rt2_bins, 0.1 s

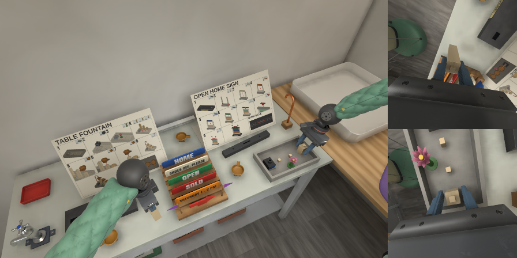R 567 -407 47, 5 34 -94, 99 -14 0, 42. L 622 311 186, 0 0 -100, 100 8 0, 27. Camera 251 278 924, 60 -27 -75, -49 -87 -8

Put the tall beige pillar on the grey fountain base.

0 128 128 132 128 128 128 157 128 125 148 128 128 127 255
